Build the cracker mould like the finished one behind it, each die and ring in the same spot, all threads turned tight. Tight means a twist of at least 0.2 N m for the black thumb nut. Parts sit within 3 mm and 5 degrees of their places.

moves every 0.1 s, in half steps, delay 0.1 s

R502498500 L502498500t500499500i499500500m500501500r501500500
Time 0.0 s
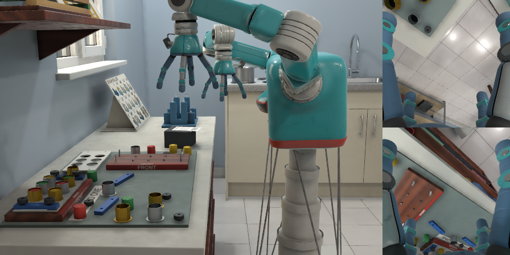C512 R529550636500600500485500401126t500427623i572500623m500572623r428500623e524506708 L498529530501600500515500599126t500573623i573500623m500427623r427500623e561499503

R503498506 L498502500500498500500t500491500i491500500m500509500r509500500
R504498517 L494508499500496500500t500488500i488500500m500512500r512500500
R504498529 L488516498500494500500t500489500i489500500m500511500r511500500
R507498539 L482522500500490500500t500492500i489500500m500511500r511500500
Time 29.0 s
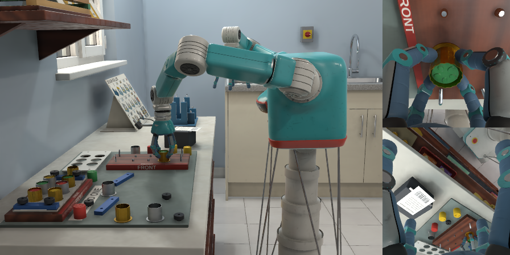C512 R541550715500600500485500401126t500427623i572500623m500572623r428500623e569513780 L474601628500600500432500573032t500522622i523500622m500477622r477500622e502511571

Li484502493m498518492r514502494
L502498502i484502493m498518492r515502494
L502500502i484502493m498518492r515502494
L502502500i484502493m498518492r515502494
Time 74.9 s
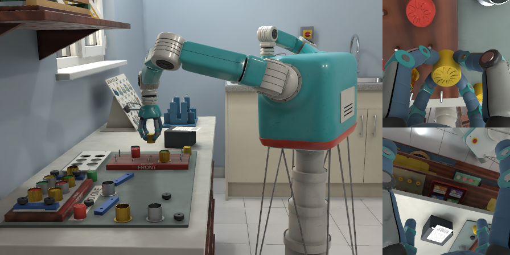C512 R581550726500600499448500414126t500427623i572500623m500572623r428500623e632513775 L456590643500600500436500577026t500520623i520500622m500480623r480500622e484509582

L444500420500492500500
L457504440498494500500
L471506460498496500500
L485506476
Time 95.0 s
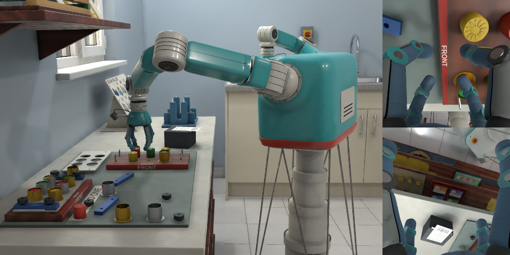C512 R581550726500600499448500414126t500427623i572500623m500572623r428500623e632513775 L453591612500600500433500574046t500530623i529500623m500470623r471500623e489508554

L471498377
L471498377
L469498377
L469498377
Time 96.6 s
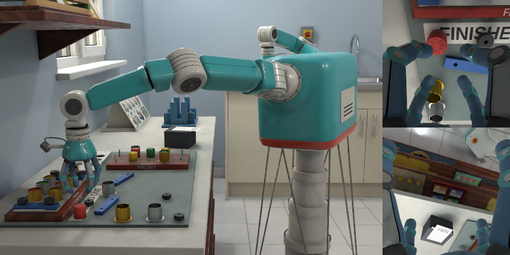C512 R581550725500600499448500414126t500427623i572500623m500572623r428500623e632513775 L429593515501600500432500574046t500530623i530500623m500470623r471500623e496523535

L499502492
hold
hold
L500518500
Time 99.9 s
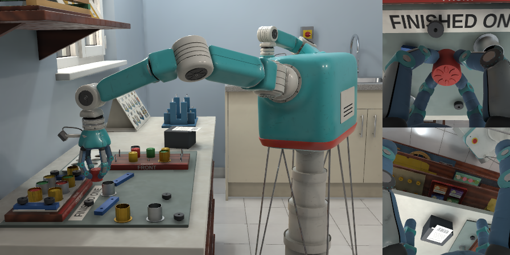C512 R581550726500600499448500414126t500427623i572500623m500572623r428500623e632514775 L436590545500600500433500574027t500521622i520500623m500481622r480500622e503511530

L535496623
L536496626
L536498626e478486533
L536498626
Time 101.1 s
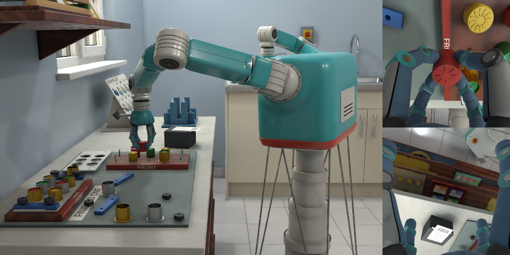C512 R581550726500600500448500414126t500427623i572500623m500572623r428500623e632513775 L458590624500600500432500574027t500521622i520500623m500481622r480500622e486506563

L513506542
L508504519
hold
hold
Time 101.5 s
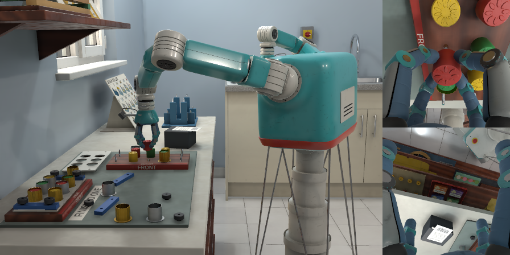C512 R581550725500600500448500414126t500427623i572500623m500572623r428500623e632513775 L460591628500600500432500574027t500521622i520500623m500481622r480500622e485507567

hold
hold
L504516501
L506534499i486501493r513501494
L504540499
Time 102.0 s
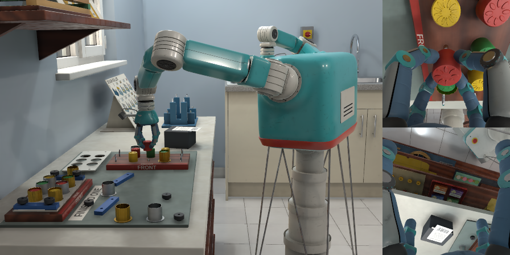C512 R581550726500600499448500414126t500427623i572500623m500572623r428500623e632513775 L460595628500600500433500574027t500521622i520500623m500481622r480500622e485509568

L502534500
L500526500
L500518500e497508508
L502508498e499500508
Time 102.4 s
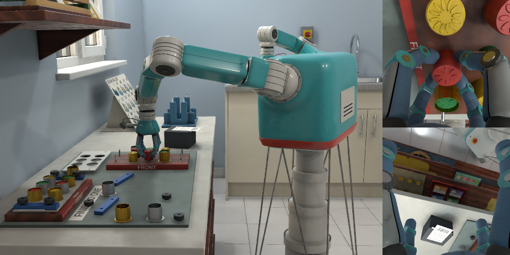C512 R581550726500600499448500414126t500427623i572500623m500572623r428500623e632513775 L460601628500600500432500574027t500521622i520500623m500481622r480500622e484512570

hold
L502500500t500490495i484501492m500514493r515501493
Lt500488495i482501491m500516492r517501492
Lt500491496i485501493m500513494r514501494
Lt500497499i495500498m500504498r505500498
Lt500501500i501500500m500499500r499500500
Lt500502500i502500500m500498500r498500500
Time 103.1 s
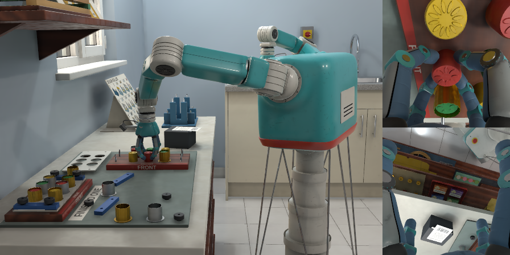C512 R581550725500600500448500414126t500427623i572500623m500572623r428500623e632514775 L460602628500600500432500574029t500522622i522500623m500479622r479500623e484512570

Lt500504500i503500500m500497500r497500500
Lt500504500i504500500m500496500r496500500
Lt500509500i510500500m500490500r490500500
Li508500500
Lt500505501m500493501r493500501
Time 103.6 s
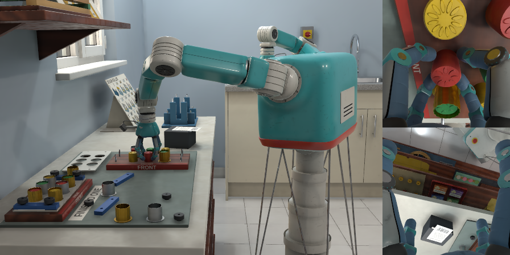C512 R581550726500600499448500414126t500427623i572500623m500572623r428500623e632514775 L460602628500600500432500574042t500529622i528500623m500473623r473500623e484512570

hold
L500494498
L500472502m500499500r499500500
L494450513
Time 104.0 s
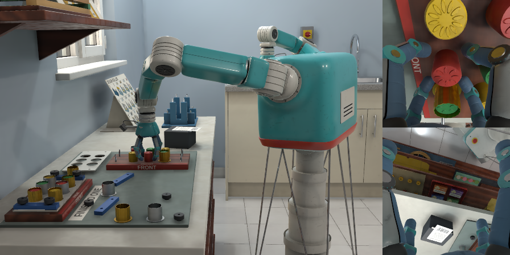C512 R581550725500600500448500414126t500427623i572500623m500572623r428500623e632514775 L460599628500600500432500574050t500532623i532500623m500468623r468500623e484511570

L479444550
L463454586
L452472611
L449490616
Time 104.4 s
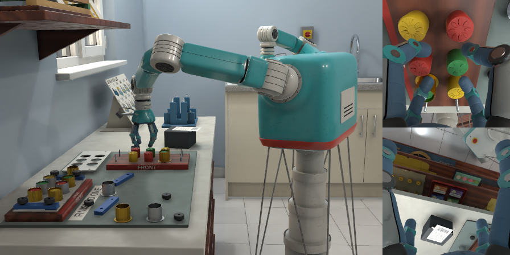C512 R581550726500600500448500414126t500427623i572500623m500572623r428500623e632514775 L452591644500600500432500574050t500532623i532500623m500468623r468500623e483511584

L452502605
L458504589
L470510563
L481514538
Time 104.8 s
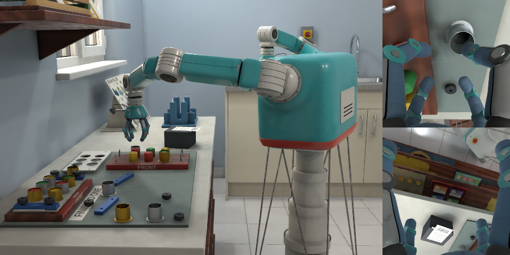C512 R581550726500600500448500414126t500427623i572500623m500572623r428500623e632514775 L444593664501600500433501574051t500532623i532500623m500468623r468500623e486522607

L490508517
hold
hold
hold
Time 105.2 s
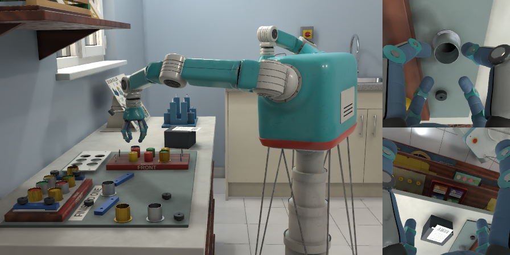C512 R581550726500600500448500414126t500427623i572500623m500572623r428500623e632514775 L442594666500600500433500574051t500532623i532500623m500468623r468500623e487525611

hold
hold
L502516500
L502534500
L502542500
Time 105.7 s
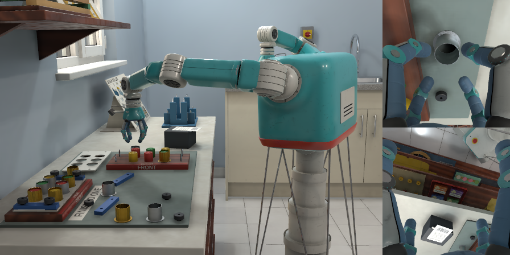C512 R581550726500600500448500414126t500427623i572500623m500572623r428500623e632514775 L443597666500600500433500574051t500532623i532500623m500468623r468500623e487527612

L500534500
L502528500
L500518500
L500508498
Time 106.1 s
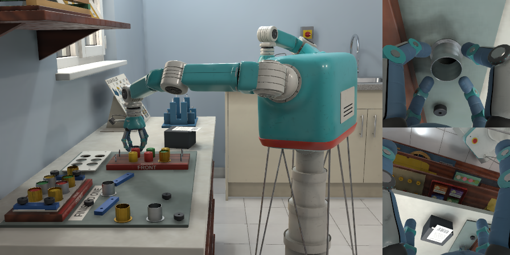C512 R581550726500600499448500414126t500427623i572500623m500572623r428500623e632514775 L442605666500600500432500574051t500532623i532500623m500468623r468500623e488532613

hold
hold
hold
Lt500494500i493500501m500505500r505500500
Li491500501
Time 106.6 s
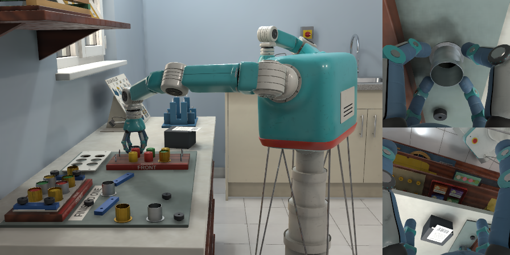C512 R581550726500600499448500414126t500427623i572500623m500572623r428500623e632514775 L442605666500600500433500574049t500531623i531500623m500468623r468500623e488532613

Lt500494500i495500500m500505500r505500500
Lt500495500i495500500m500505500r505500500
Lm500505500r505500500
Lt500498499i498500499m500502499r502500499
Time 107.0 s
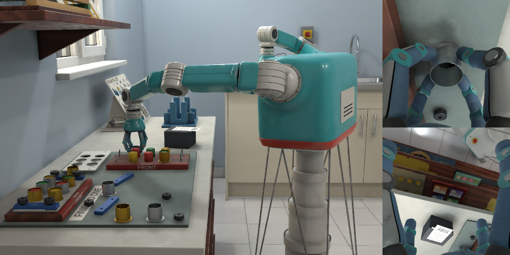C512 R581550726500600499448500414126t500427623i572500623m500572623r428500623e632514775 L442605666500600500433500574035t500524624i524500624m500475623r475500623e488532613

Lt500493497i490500496m500508497r508500497
Lt500489495i485500493m500514494r514500494
L502494500t500488495i483500492m500516493r516500493
L502490500t500488495i483500493m500517493r517500493
L502480500i483500493
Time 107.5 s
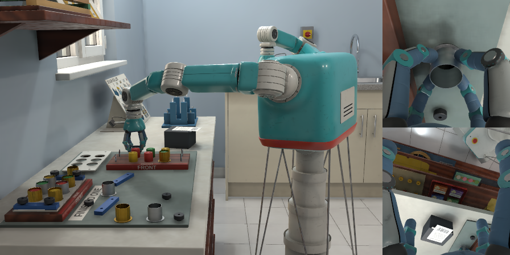C512 R581550726500600499448500414126t500427623i572500623m500572623r428500623e632514775 L442605666500600500433500574032t500522622i522500622m500477622r477500622e488532613

L502466498t500488495m500517493
L507446489i482500492r517500493
L517422474m500518493
L534426454e483418427
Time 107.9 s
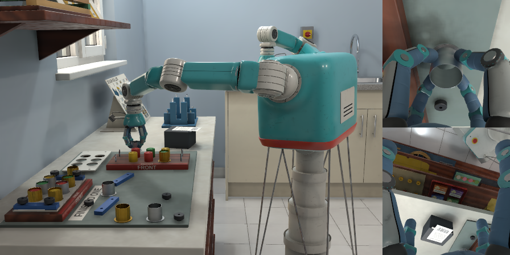C512 R581550726500600499448500414126t500427623i572500623m500572623r428500623e632514775 L443597665500600500433500574032t500522623i522500622m500477622r477500622e486523607

L551454432
L561482421
L560496425
L553500436i483500492m500516492r516500493
